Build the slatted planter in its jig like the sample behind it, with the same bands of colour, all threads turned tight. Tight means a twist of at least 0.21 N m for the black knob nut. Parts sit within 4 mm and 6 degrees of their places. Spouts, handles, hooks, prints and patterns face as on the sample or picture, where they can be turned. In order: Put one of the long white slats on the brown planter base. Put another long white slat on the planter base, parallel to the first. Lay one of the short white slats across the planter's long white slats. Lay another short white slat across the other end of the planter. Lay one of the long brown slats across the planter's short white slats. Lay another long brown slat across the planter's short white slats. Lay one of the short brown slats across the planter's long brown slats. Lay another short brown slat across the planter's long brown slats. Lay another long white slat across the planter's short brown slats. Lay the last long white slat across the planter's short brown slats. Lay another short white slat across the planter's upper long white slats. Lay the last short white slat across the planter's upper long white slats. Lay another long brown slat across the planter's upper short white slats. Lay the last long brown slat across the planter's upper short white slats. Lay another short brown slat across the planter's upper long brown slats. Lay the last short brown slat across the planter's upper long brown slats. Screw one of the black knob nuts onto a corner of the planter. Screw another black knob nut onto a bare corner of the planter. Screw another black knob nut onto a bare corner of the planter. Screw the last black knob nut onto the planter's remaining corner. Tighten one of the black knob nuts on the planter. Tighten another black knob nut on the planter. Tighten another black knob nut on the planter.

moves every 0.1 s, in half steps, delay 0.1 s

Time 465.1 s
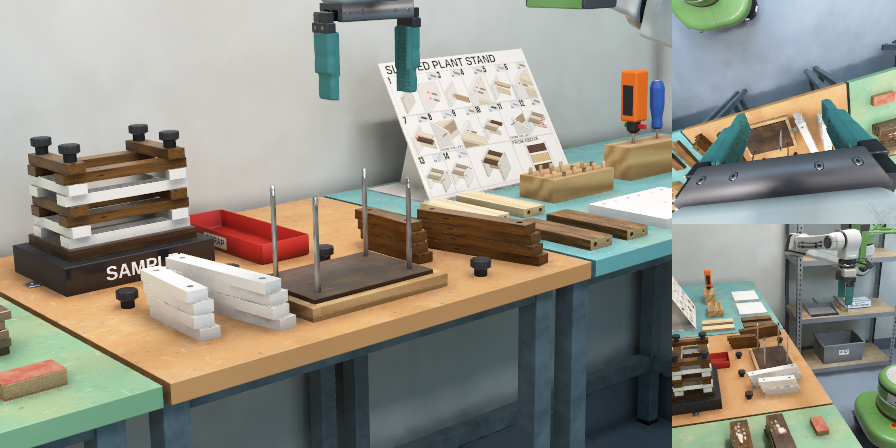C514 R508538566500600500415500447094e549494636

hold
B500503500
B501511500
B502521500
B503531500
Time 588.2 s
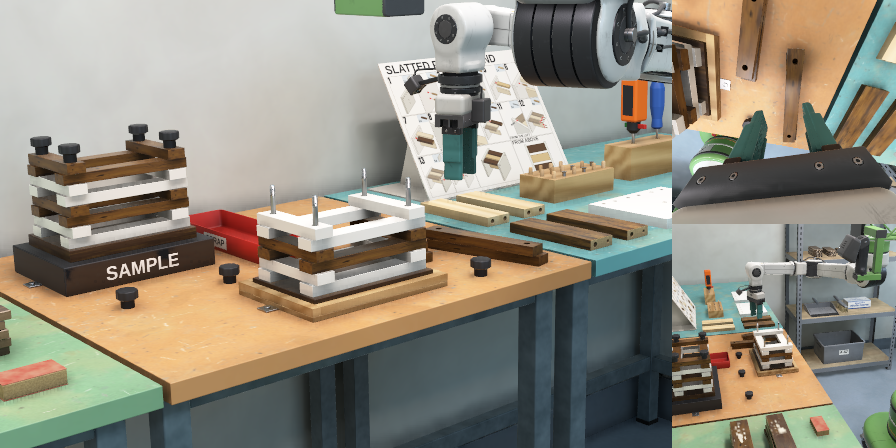C514 R547587689500600499549501587048e608532635

R511546510501526498500
R505540504502514501500
R502520501502506501500
hold
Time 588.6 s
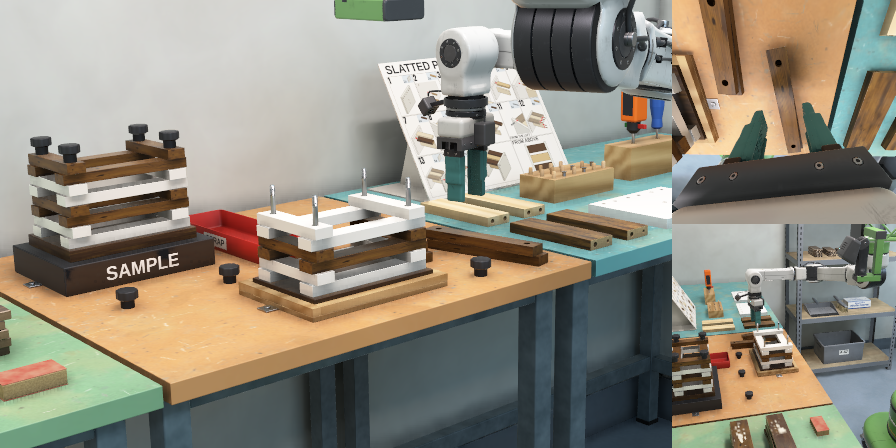C514 R549597692500600500565500576048e608538634

R500500500
hold
hold
hold
R500516500
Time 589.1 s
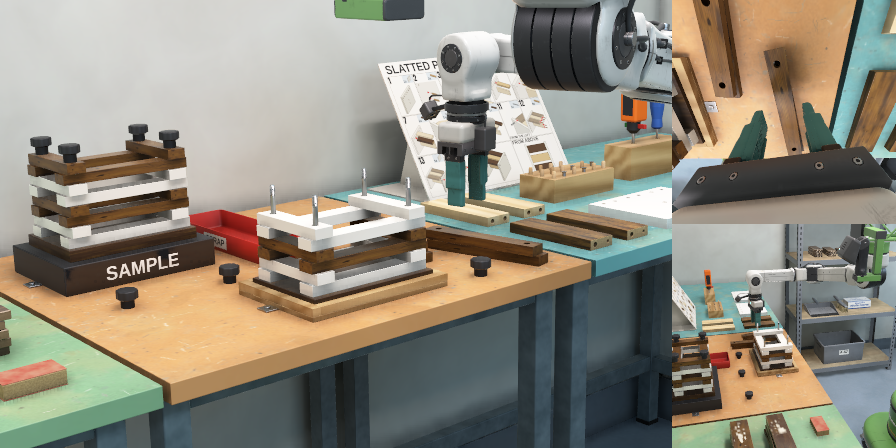C514 R549598692500600500565500576048e608539634

R500536500
R500556500
R500562500
R501556498
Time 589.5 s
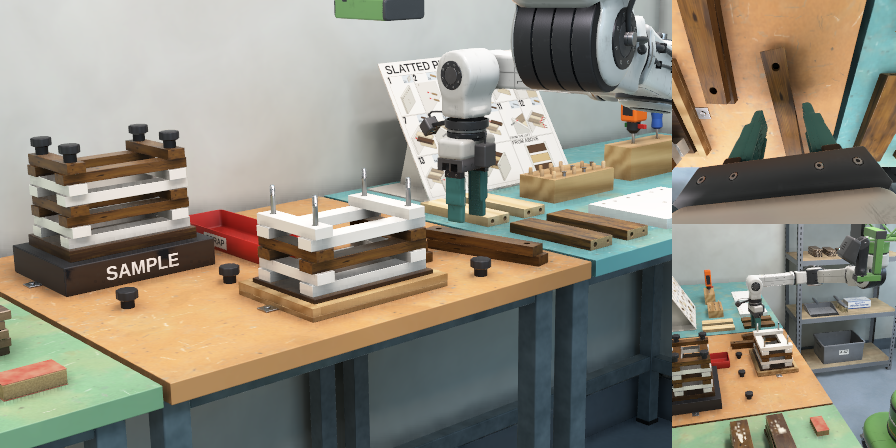C514 R549606692500600500565500576048e607542633

R501540498
R500520500
hold
R500498500
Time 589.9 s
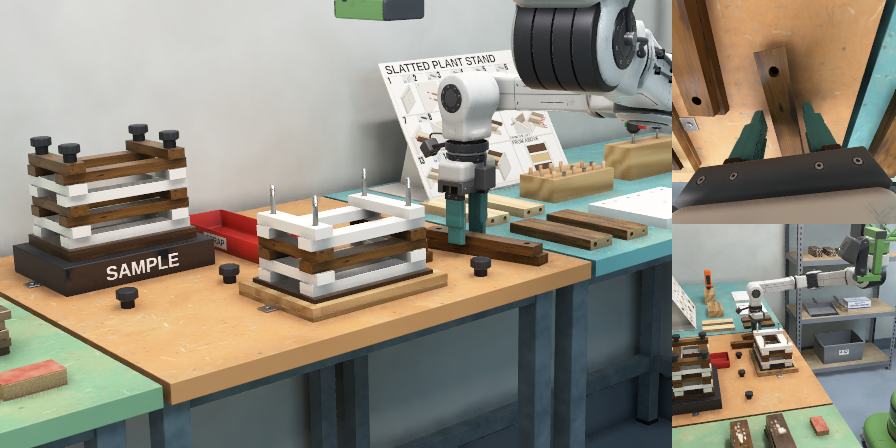C514 R549613692500600500565500576048e606546633

R500498500500500500460
R500498500500500500460
R500498500500500500460
hold
R500500500500500500462
hold
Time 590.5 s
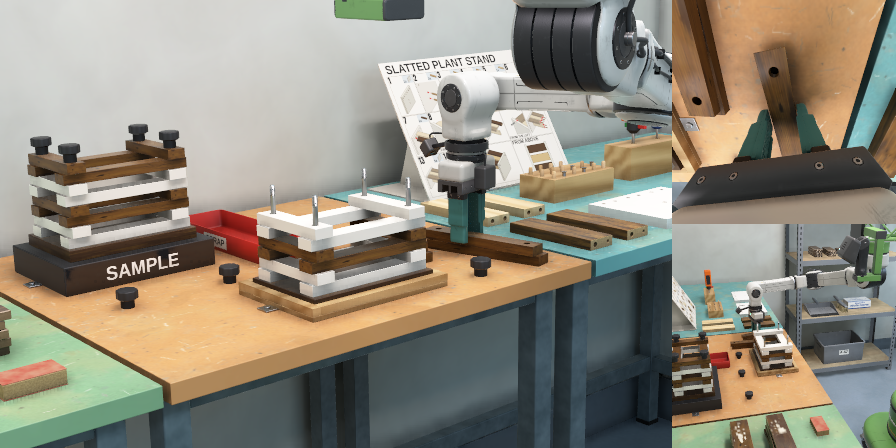C514 R549613692500600500565500576030e606546633

hold
hold
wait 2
R501480498
R499458497500496500500
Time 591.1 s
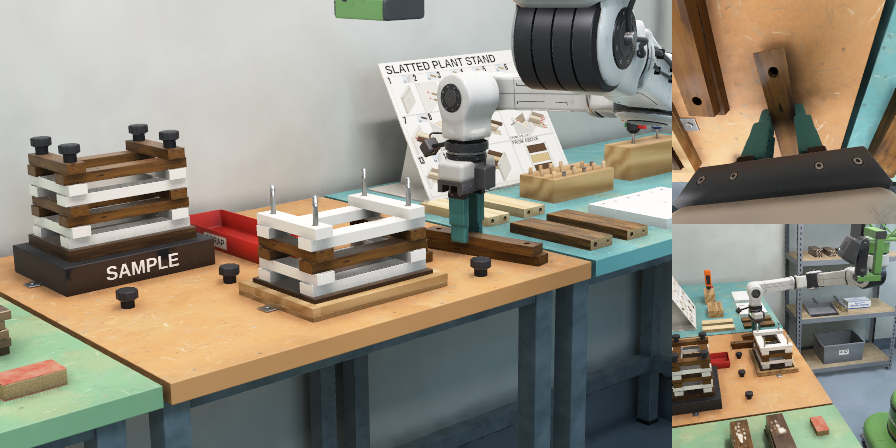C514 R549613692500600500565500576029e606546633

R497432497500488500500
R493416492500478500500
R488408483500468500500
R482410476500464500500e504458506
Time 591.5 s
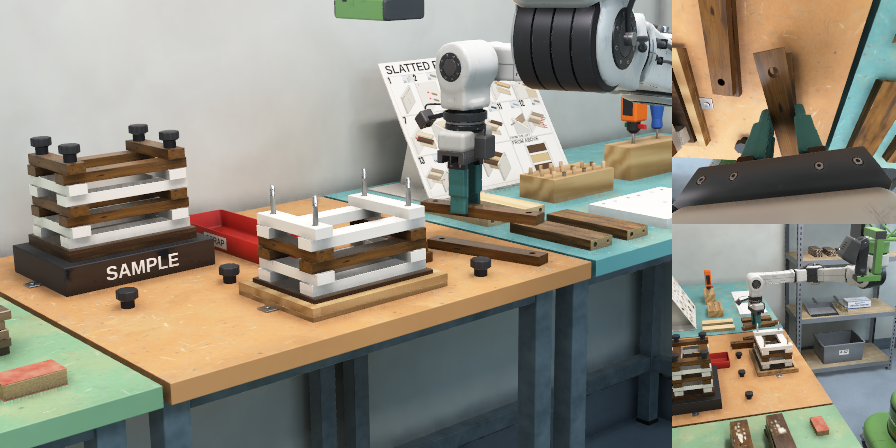C514 R548598691500600501556499583029e608540634

R477414469498462499500
R472420461498462499500
R466426454500462500500
R460432448500462500500
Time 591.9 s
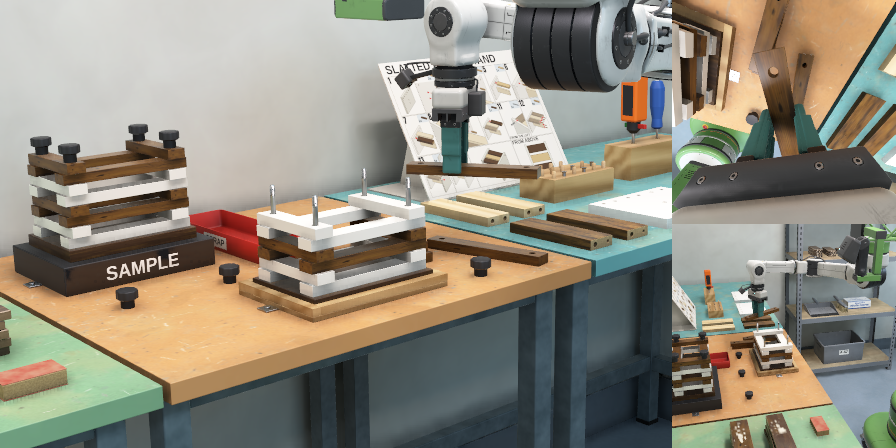C514 R543581684500600500532500595029e609531635

R456440442497462501500
R453448439498464499500
R451456435500464500500
R449462430500462500500
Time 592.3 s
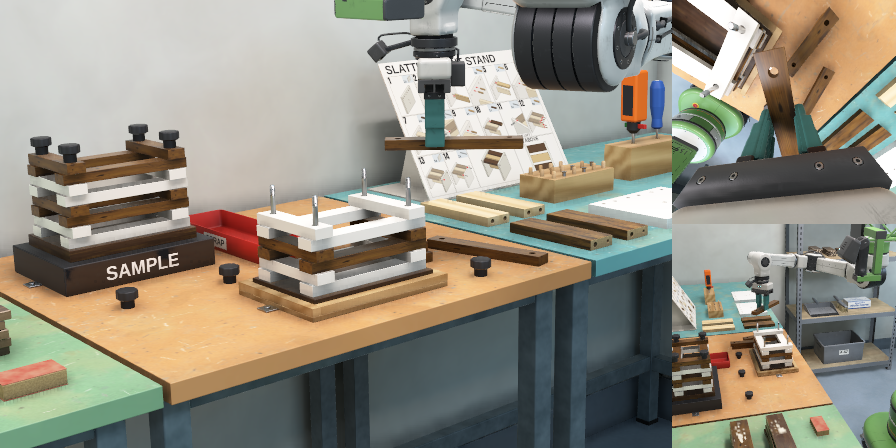C514 R534569672500600500506500600029e607524636

R447470429499462502500e478460510
R445476428498462499500
R444482426498464499500
R442488425500462500500
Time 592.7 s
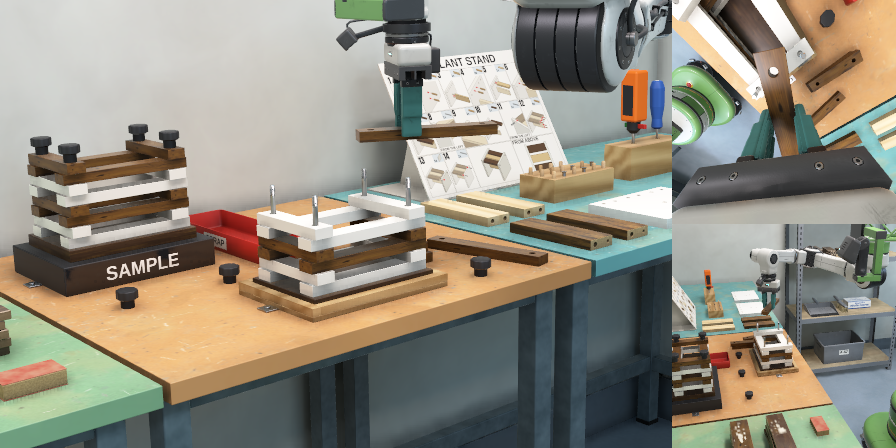C514 R522564657500600500478500598029e603517638

R444492426500462500500
R444498426499462502500
R444506426497464501500
R444514426500464500500
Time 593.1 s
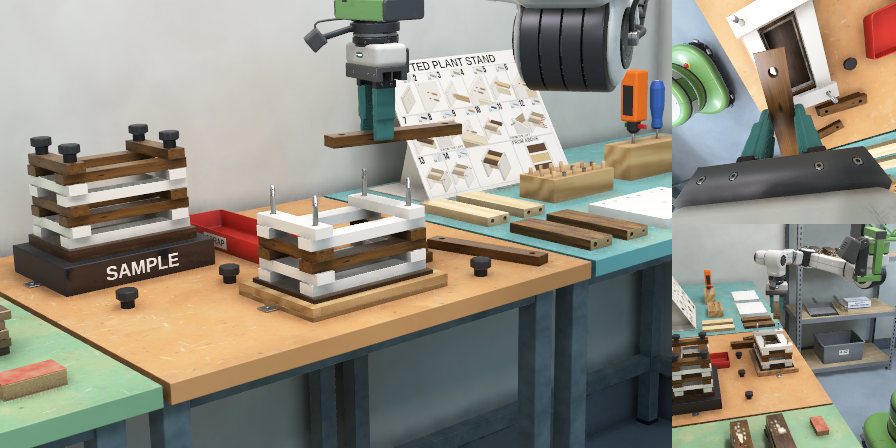C514 R511563642500600500452500588029e594516642

R451532435500472500500
R462548449500482500500
R479550470
R492542488
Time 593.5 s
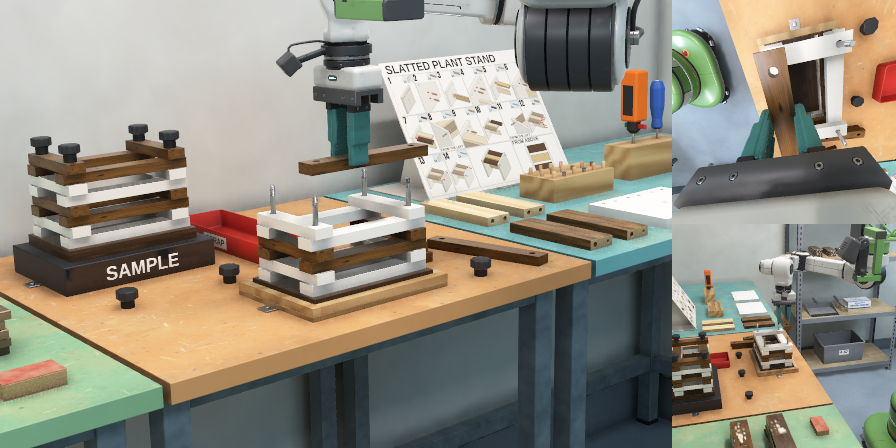C514 R501570629500600500438500578029e583519645

R501524498
hold
hold
hold
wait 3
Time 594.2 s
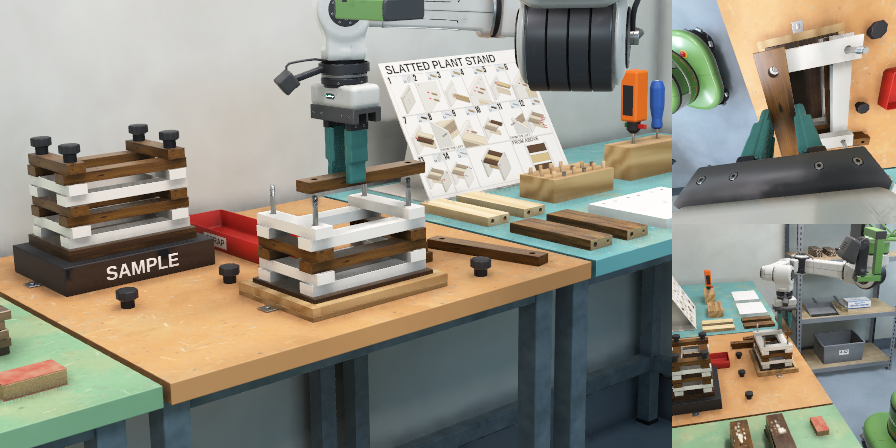C514 R501575629500600500438500578029e582522645

hold
R501506503
R499516502
R500522500
R500524500e498524499
R503532499e501530498
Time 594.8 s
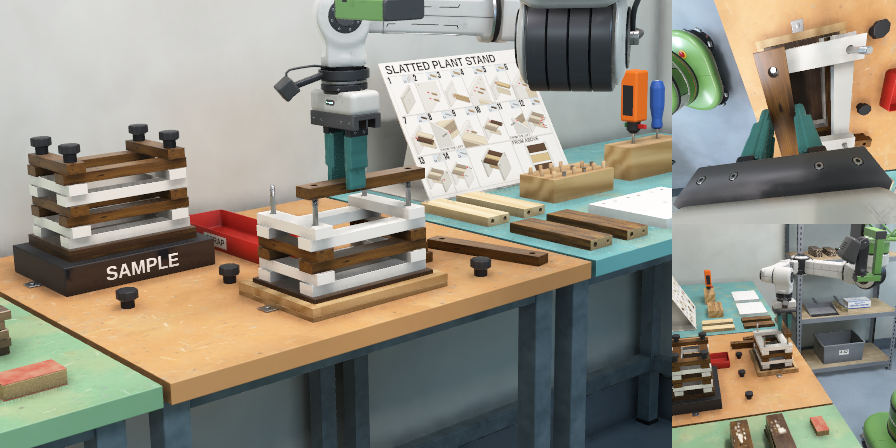C514 R501577629500600500438500578029e582524645

R500542500e503524499
R500538500e503518499
R500526500500500500519
hold
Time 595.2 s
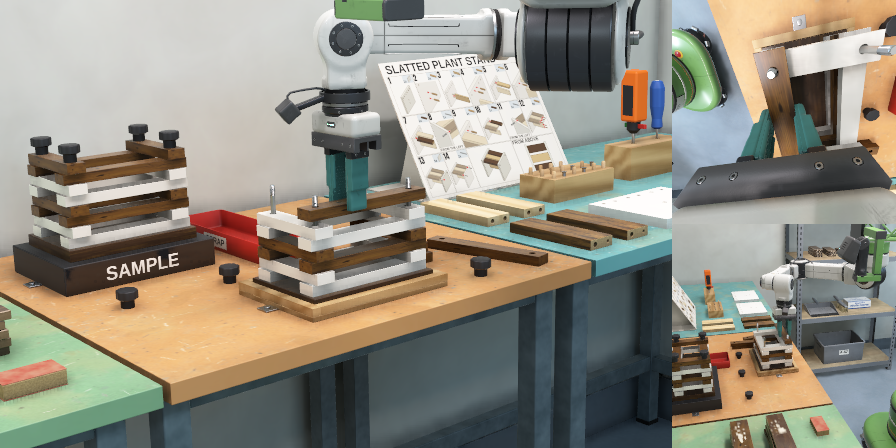C514 R501585629500600500438500578029e582529645

R500504500
R500500500
hold
hold
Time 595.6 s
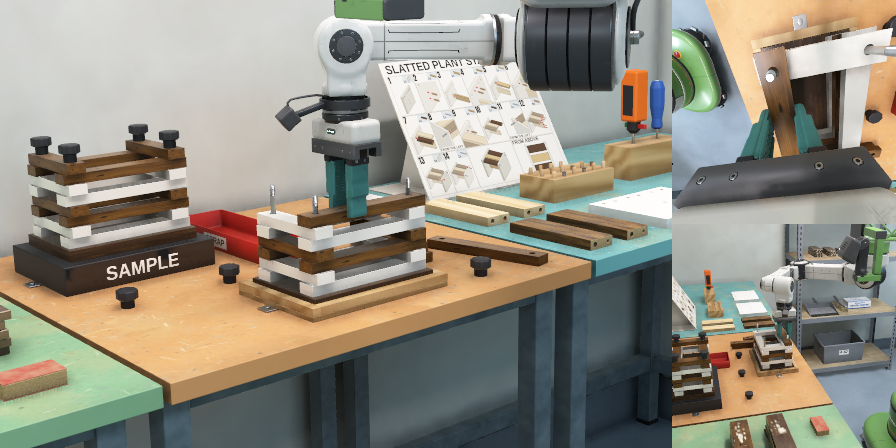C514 R501587629500600500438500578034e582530645

hold
hold
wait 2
R500478500
R503456503
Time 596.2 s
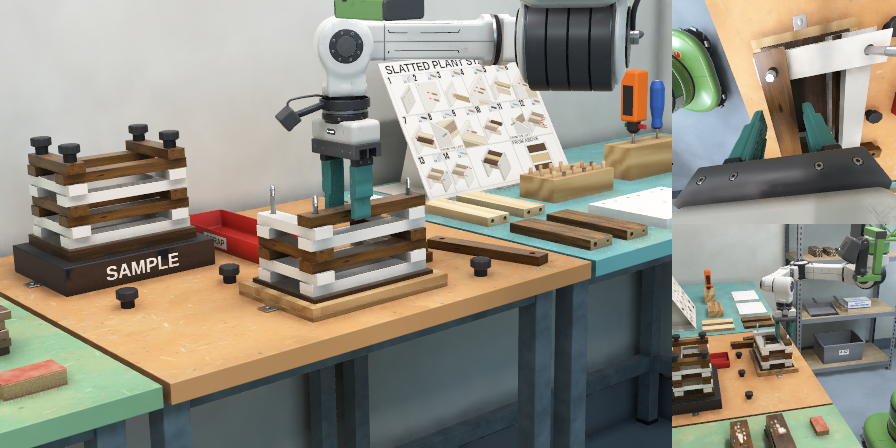C514 R501587629500600500438500578048e582530645

R517440521500510500500
R532440541500520500500
R545454556500530500500
R548474562500536500500
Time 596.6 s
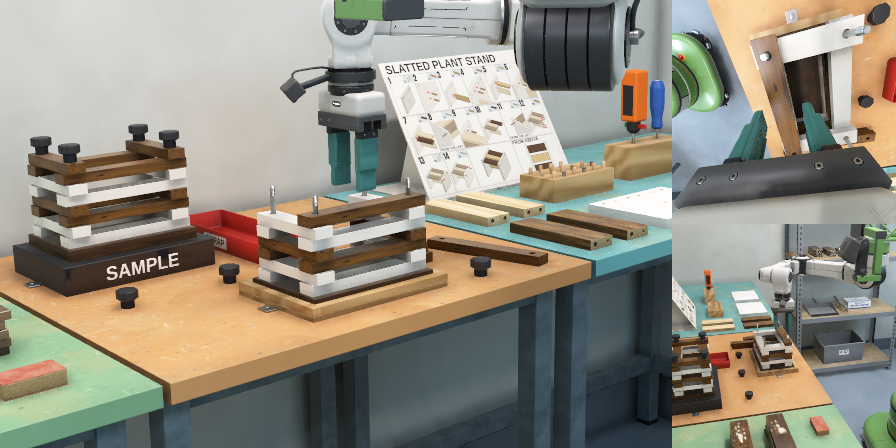C514 R504576633500600500443500582048e586523644

R550488567500540500500
R552496568500540500500
R552502568500540500500
R552506568500540500500e538508485
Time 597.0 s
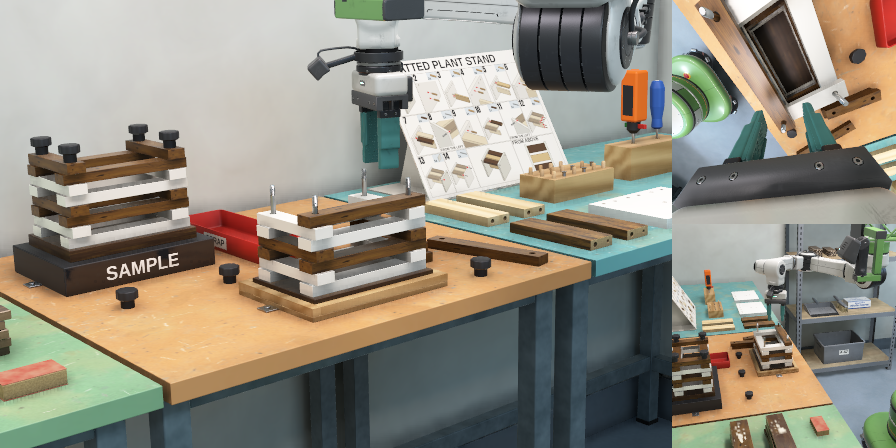C514 R514573647500600500468500595048e597521641

R552510568500540500500e534512485
R553512566500540500500e531508486
R553516566501540498500
R551520566501538498500
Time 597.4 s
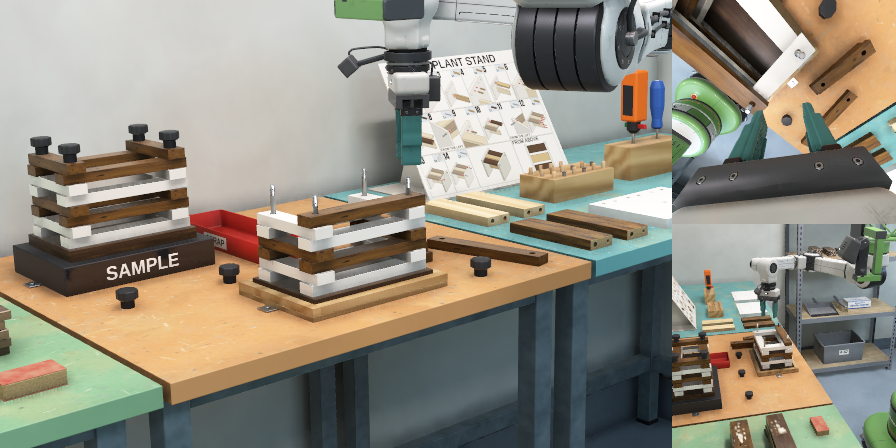C514 R525575661500600499496501600048e604523637

R549524567502538501500
R548528564502540501500
R548532562500540500500
R547538561500540500500
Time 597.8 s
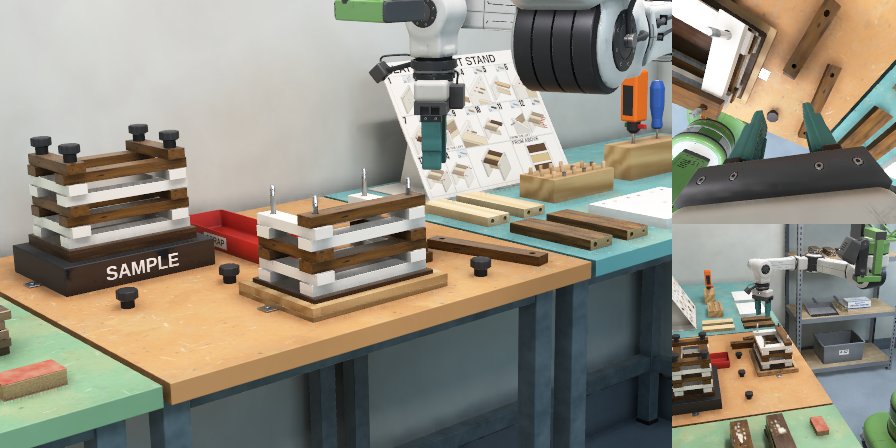C514 R536580675500600500524500597048e609525635

R544544558500540500500
R541550554503538499500
R534560545503536499500
R527566537500534500500
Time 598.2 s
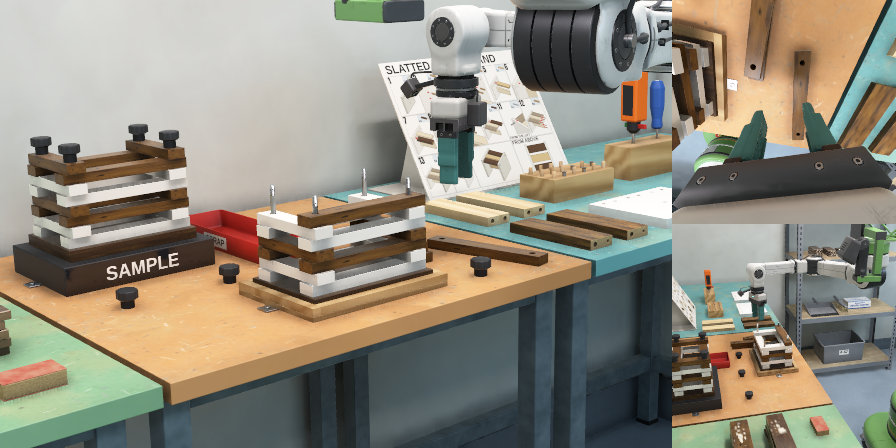C514 R545589687500600500551501586048e609529635

R518558524500524500500e492540498
R508546510e495532497
R502524501503504499500
hold
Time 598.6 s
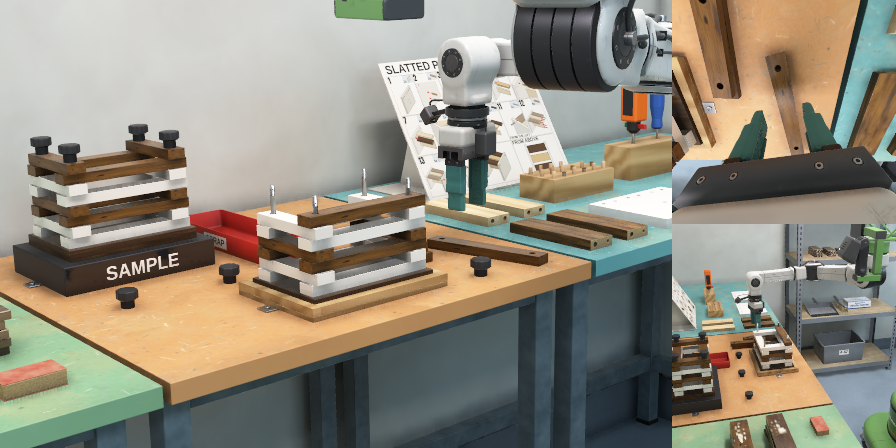C514 R549601692500600499565501576048e608537634

R500498500500500500500
hold
hold
R501516498500498500500
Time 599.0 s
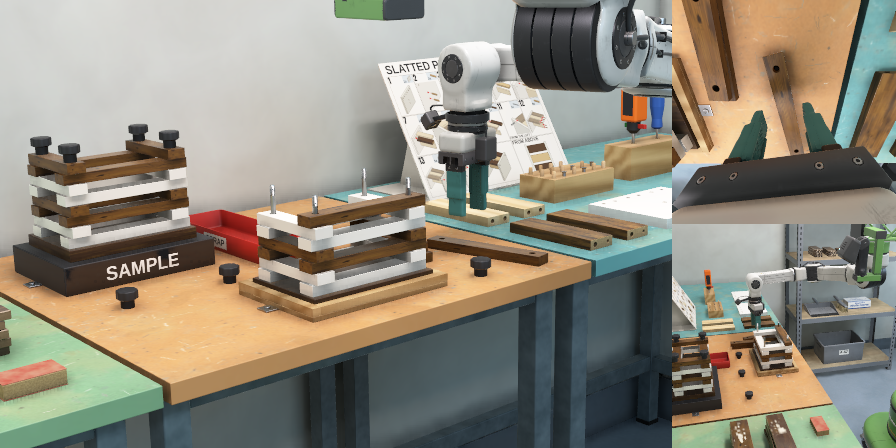C514 R549602692500600500565500576048e608537634

R503536497500496500500
R507556494500496500500
R507562494500494500500
R504556495
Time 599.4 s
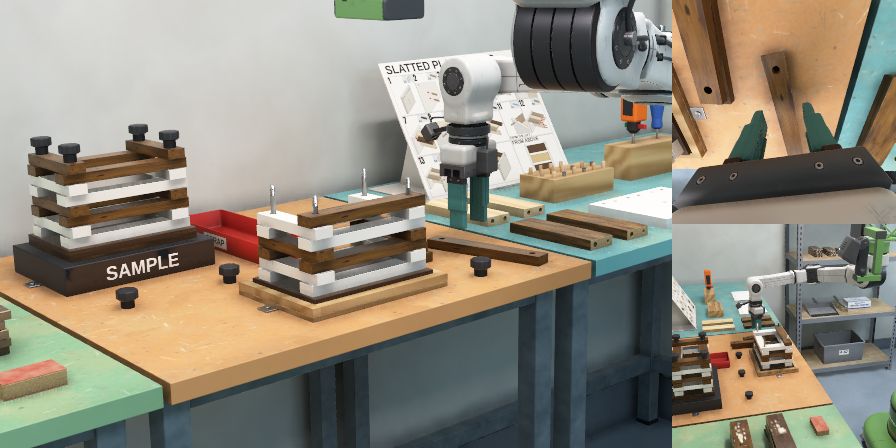C514 R550608692500600500564500577048e608540634

R501538498
R500520500
hold
hold
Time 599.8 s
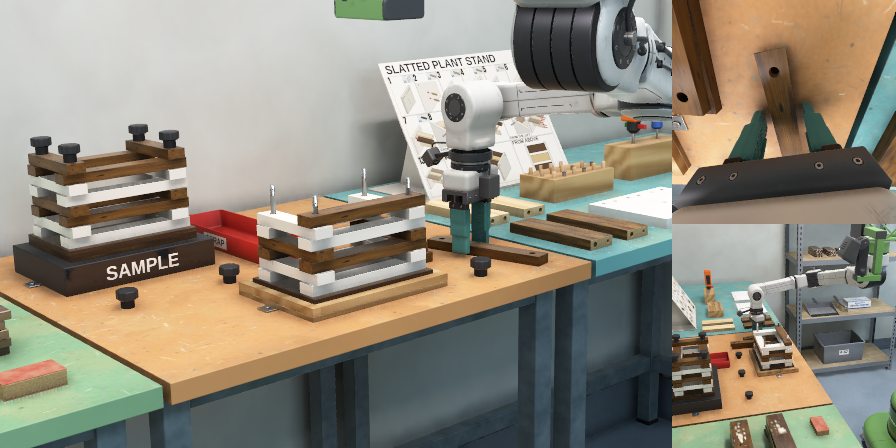C514 R551617691500600499562500578048e607545633

R501500498502500501460
R501500498500500500460
R500498500500500500460
R499498502
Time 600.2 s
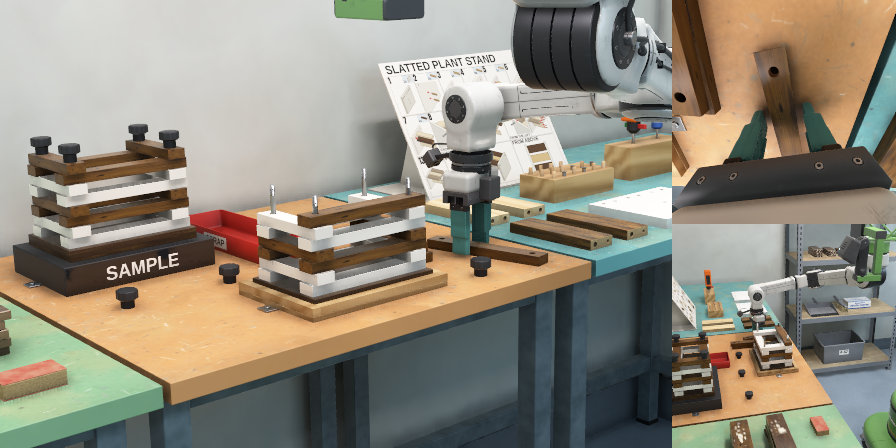C514 R551618691500600500562500578048e608545633

hold
R500500500500500500460
R501500498500500500465
hold
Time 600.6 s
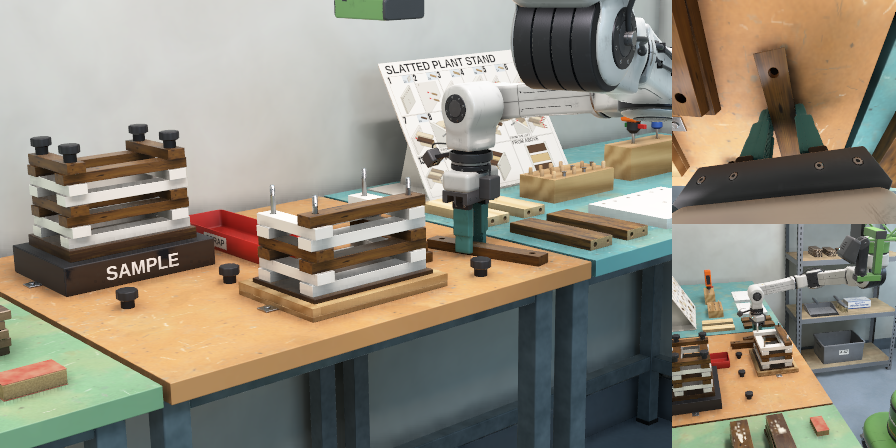C514 R551617691500600500562500578030e607545633

hold
hold
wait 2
R500478500
R498454499500496500500
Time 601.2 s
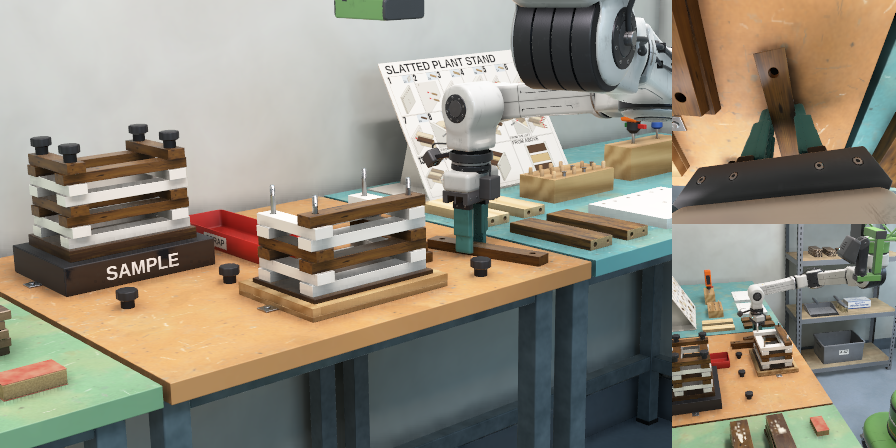C514 R551617691500600500562500578029e608545633

R495424497500486500500
R488408492500474500500
R482400487500466500500
R473402481500462500500
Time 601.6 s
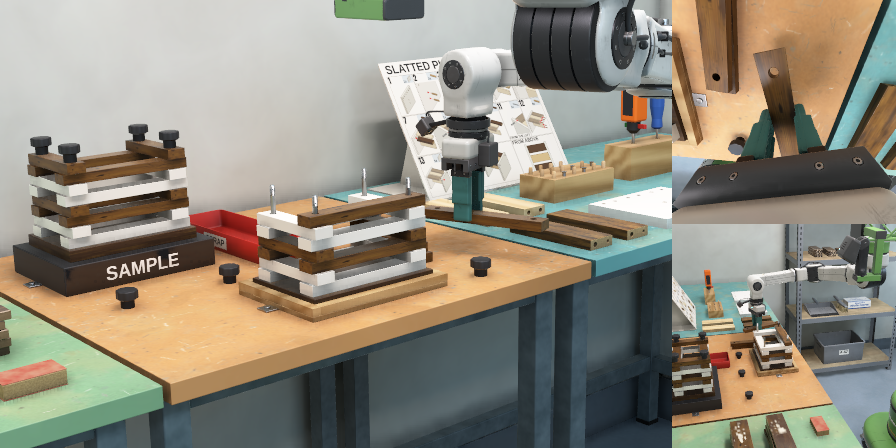C514 R549601690500600501552500586029e609537633

R462408473498460499500
R453414469498460499500
R444422463500460500500e478464514
R439430461500460500500e476470513
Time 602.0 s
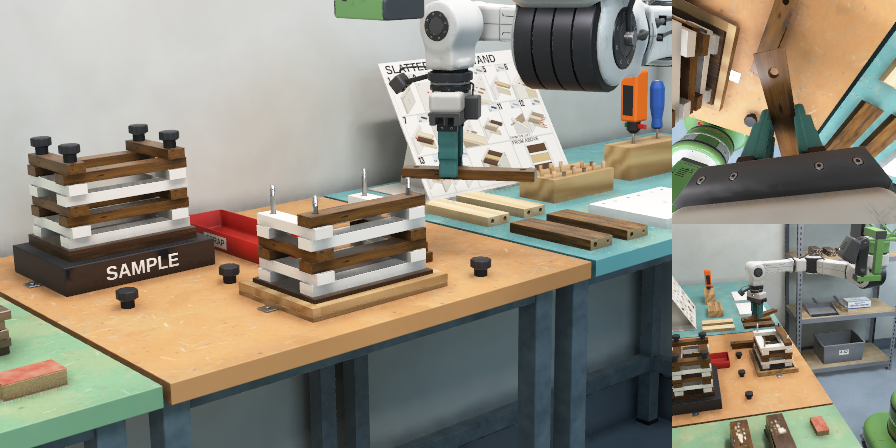C514 R541583685500600500525500597029e608526636

R432438456500460500500
R427446453498460499500
R424454449500460500500
R421462448500460500500
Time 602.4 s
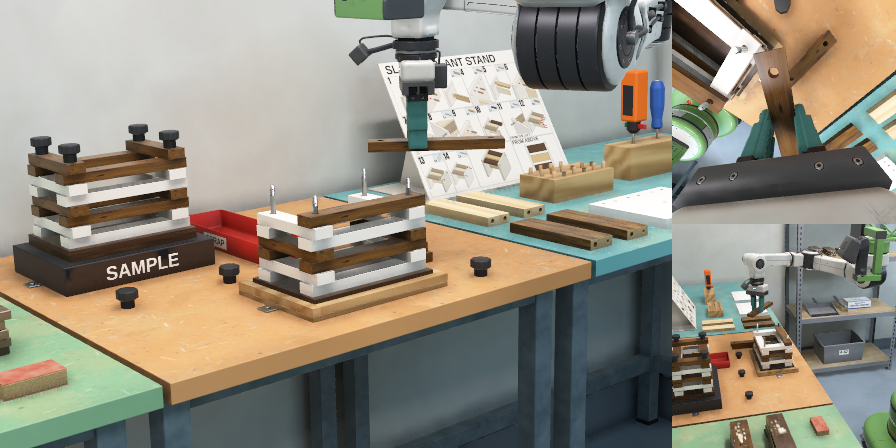C514 R526570675500600500497500600029e601520639

R420470445500460500500
R418476444497460501500
R416482443499460502500
R415488445500460500500
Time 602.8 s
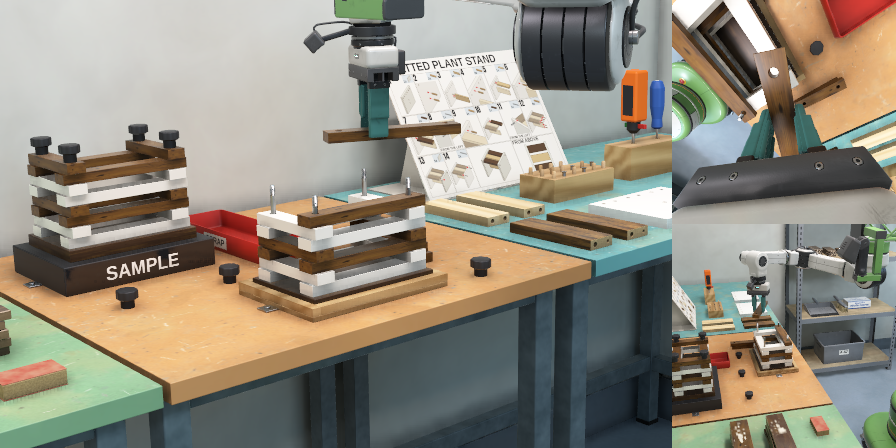C514 R509564664500600500468500595029e590516643

R414498443500460500500
R416506443500462500500
R424526449500470500500e431524510
R435544459500480500500e444534507
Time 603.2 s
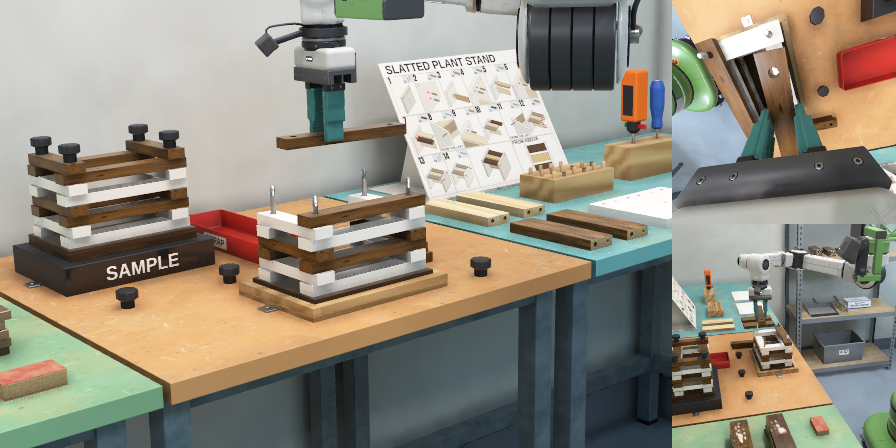C514 R492565653500600500443500582029e575515646

R463552476499490502500e466530506
R487544490e488524501
R500526500
R500508500500500500500
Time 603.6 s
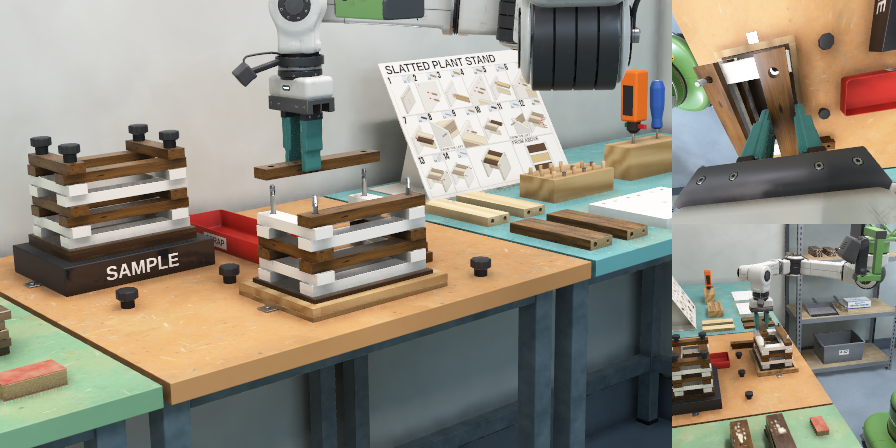C514 R485575648500600500438500578029e568521647

hold
hold
hold
R500506500
R502514501
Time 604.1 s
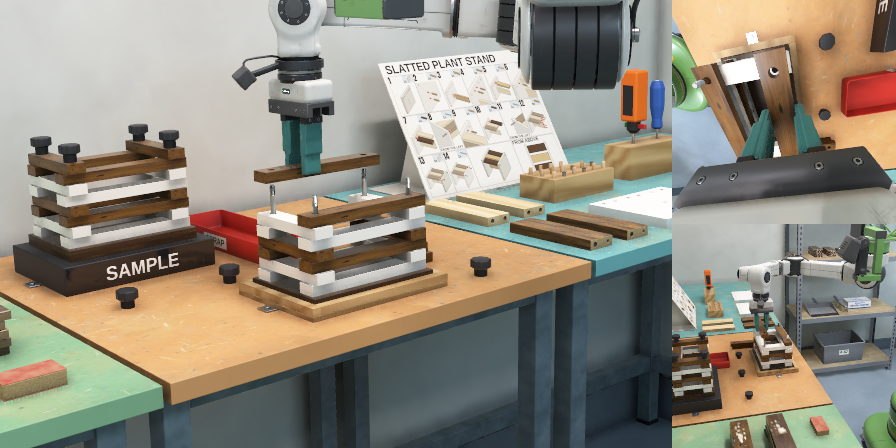C514 R485575648500600500438500578029e567522647

R502522501
R500524500
R500534500
R501540498
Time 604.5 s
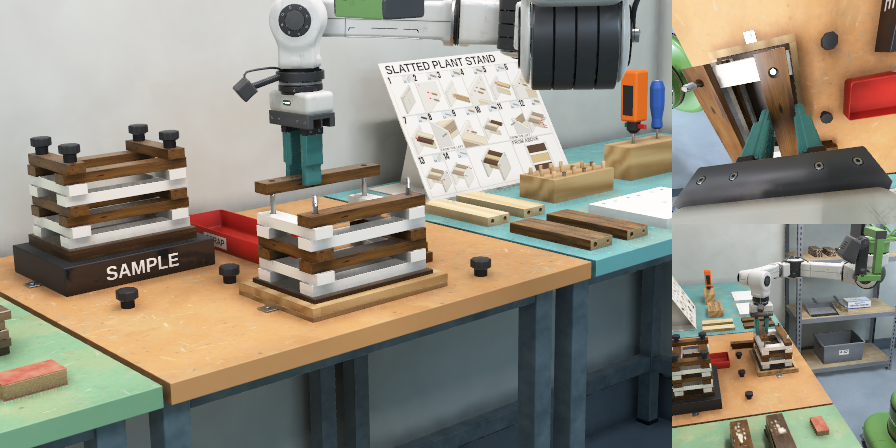C514 R485580648500600500438500578029e568524647

R501536498
R500526500500500500519
R500514500
hold
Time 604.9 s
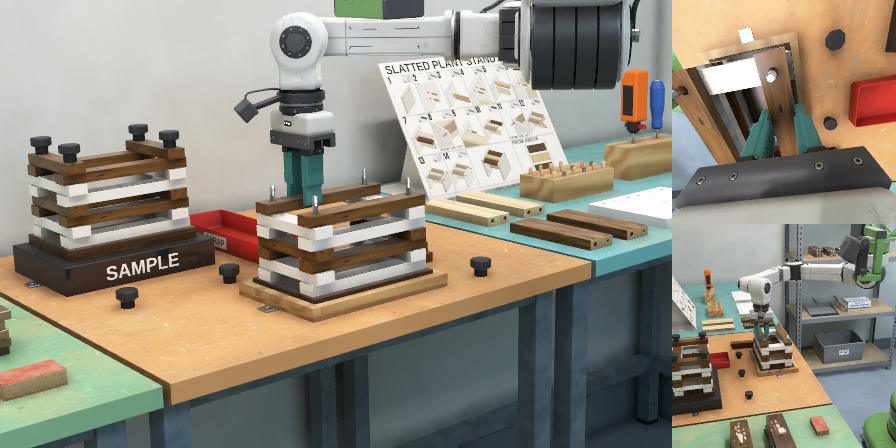C514 R485587648500600500438500578029e568528647

hold
hold
hold
hold
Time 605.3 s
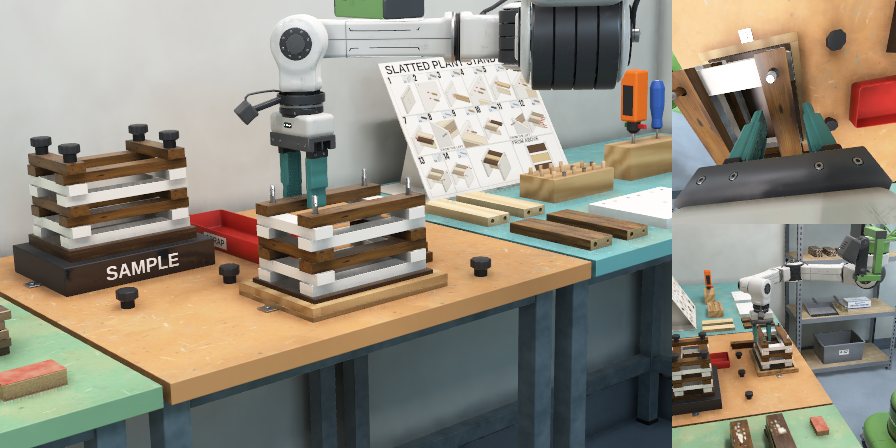C514 R485587648500600500438500578048e568528647

hold
R500480500
R503460503500502500500
R514446517500510500500
R526448534500520500500
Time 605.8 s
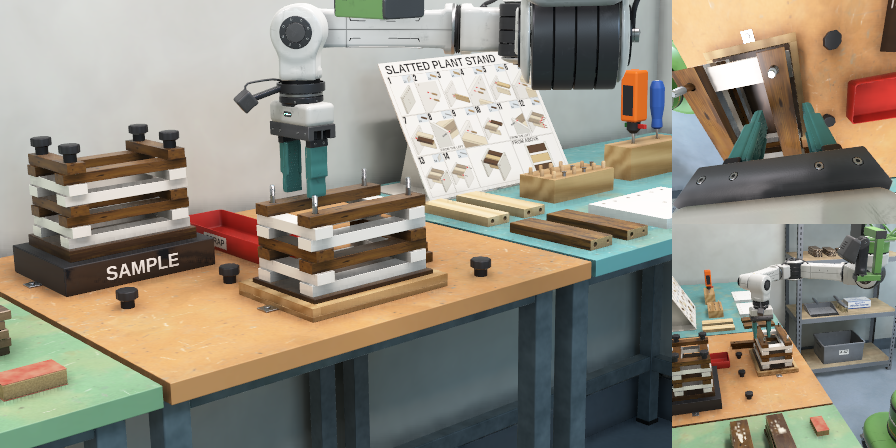C514 R485582649500600500438500579048e568526647

R531460543500530500500
R530472545500536500500
R532482546500538500500
R533484544500538500500
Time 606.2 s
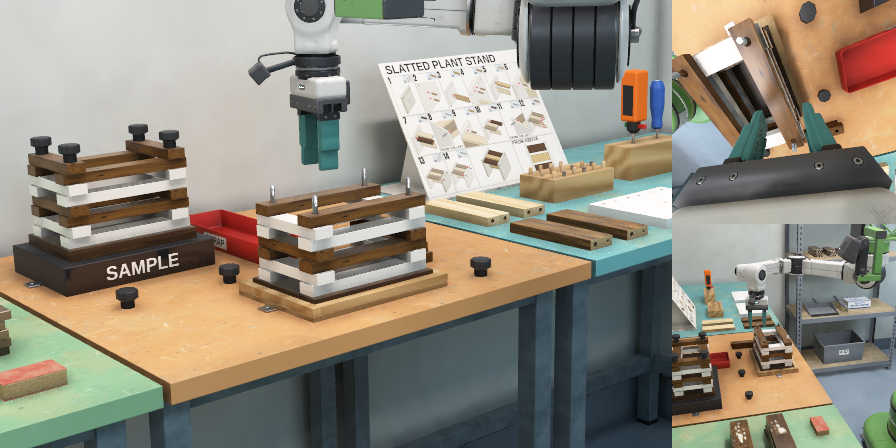C514 R492574658500600500457500590048e573521647

R533488544501538498500
R532490546501538498500
R533494548500538500500
R534498546500538500500
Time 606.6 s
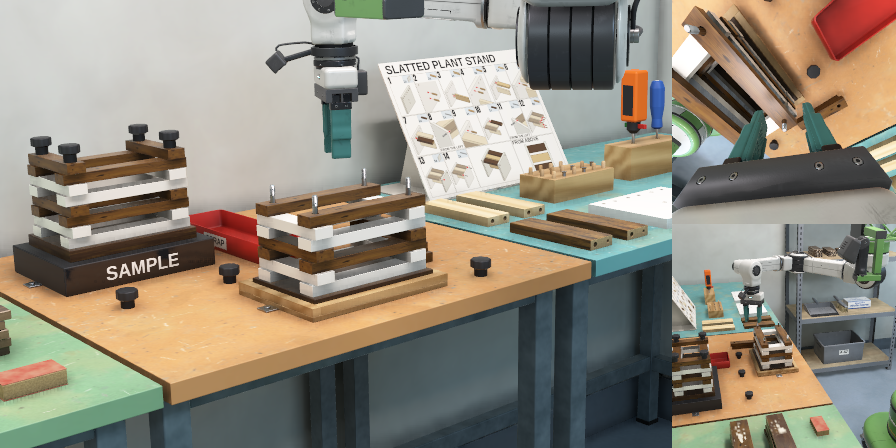C514 R498572667500600500484500599048e577519646

R532500546502536501500
R532504546502536501500
R534510546500538500500
R533516544500538500500
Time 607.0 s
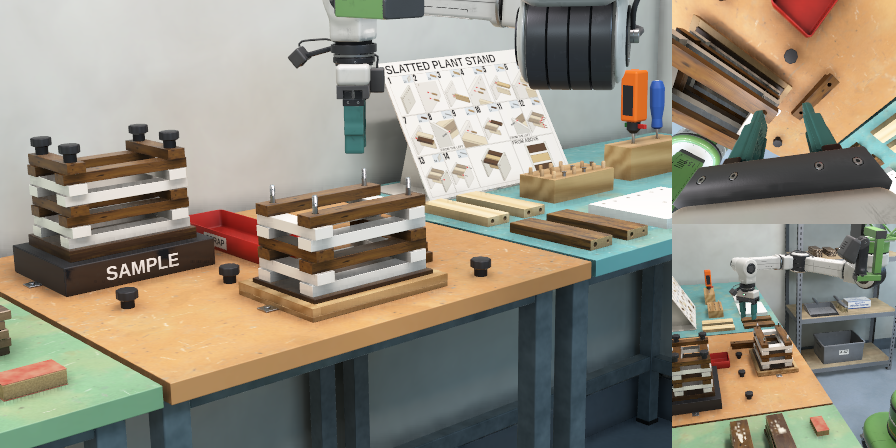C514 R505572677499600500510500599048e581519645

R531520543501538498500
R530524540501538498500
R527532537500538500500
R524538533500538500500e505530498
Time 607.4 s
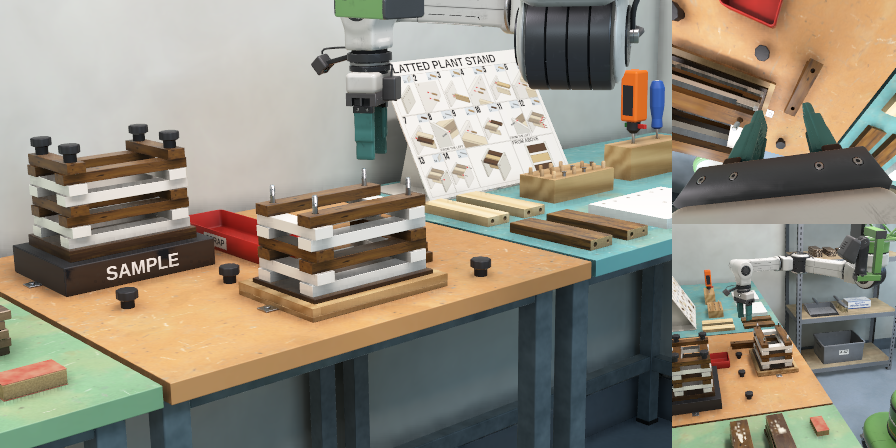C514 R512577686500600500537500593048e583521645

R520542529500538500500
R517546525500536500500
R515550520502536501500
R512552517502538501500
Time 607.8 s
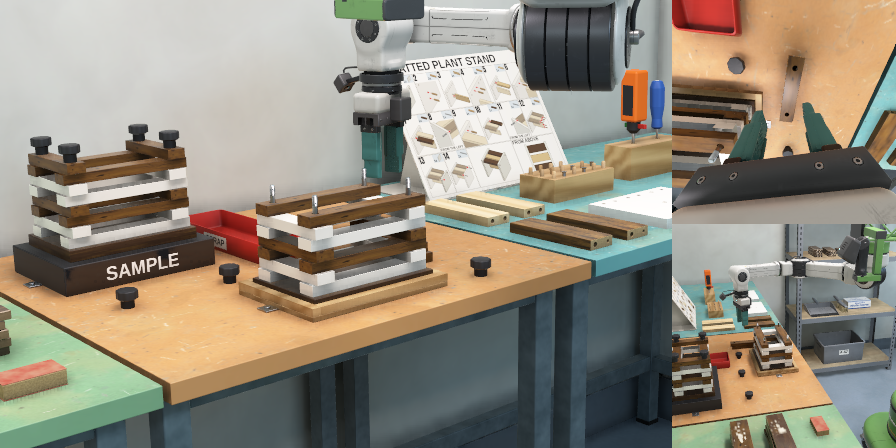C514 R516586692500600499561500579048e584527645

R508554512500538500500
R505556509500534500500
R503550503500524500500
R504540502500514500500
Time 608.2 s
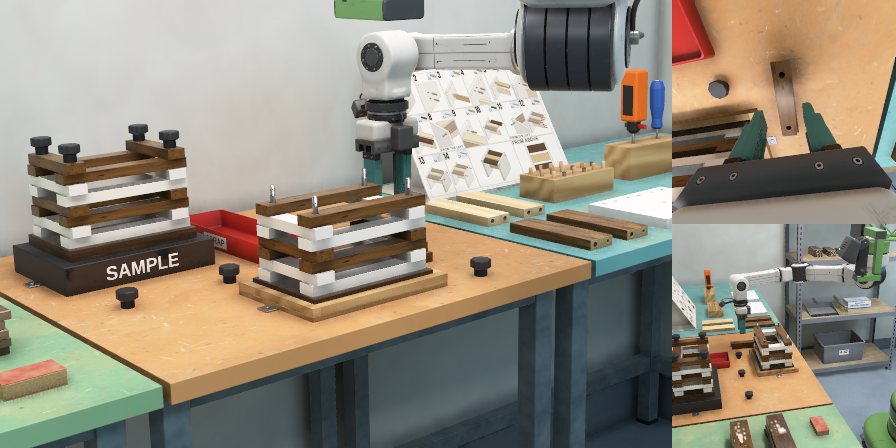C514 R517598694500600500579501561048e583533644

R502522501
R500508500
hold
hold
R500510500
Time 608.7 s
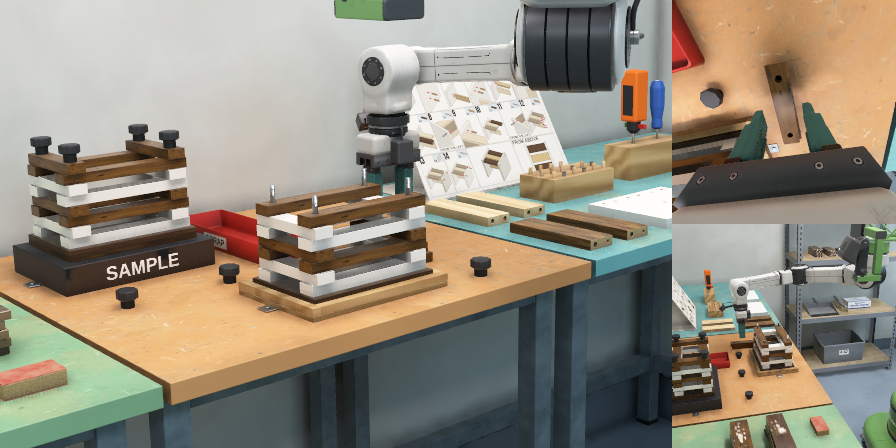C514 R518602694500600500581501558048e583536644

R498524499
R499540497
R501544498
R502540501
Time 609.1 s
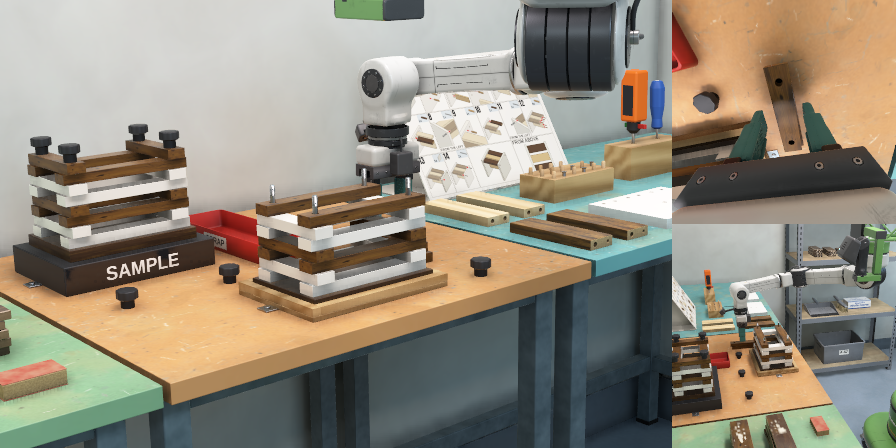C514 R517608694500600499581501558048e582538644

R500528500
R501516498
R500504500
hold
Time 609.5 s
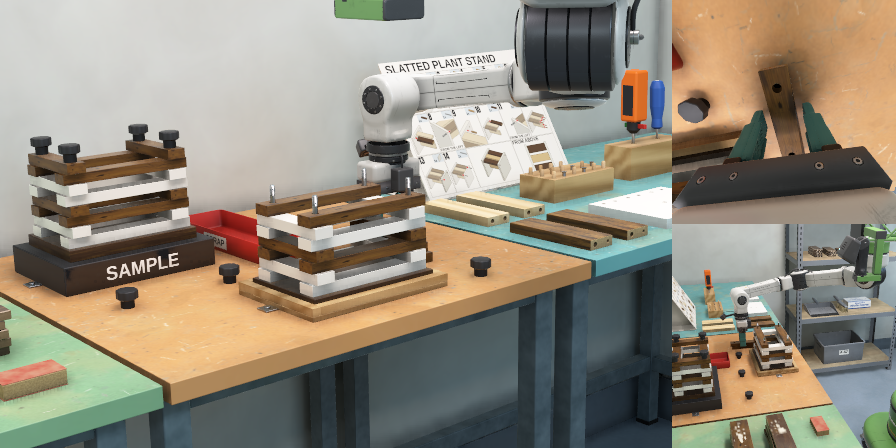C514 R518613694500600500581501558048e582542643

R500498500501500498460
R500498500501500498460
R500498500500500500460
hold
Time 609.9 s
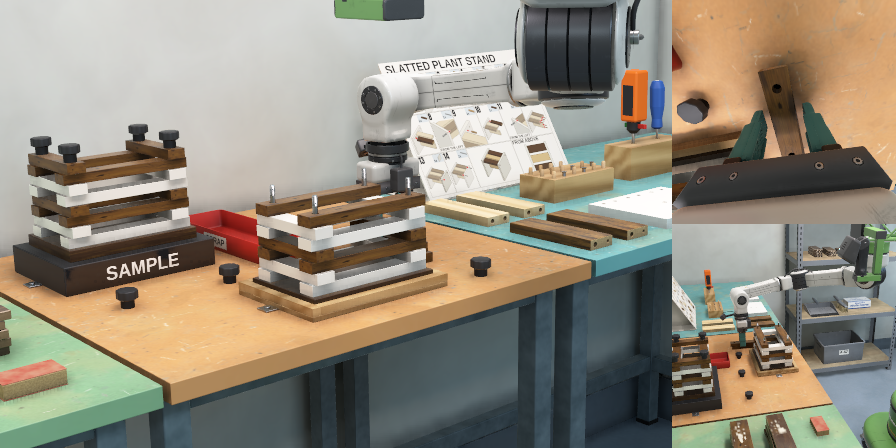C514 R518613694500600500581500558046e581541643

R501500498500500500460
hold
hold
R500500500
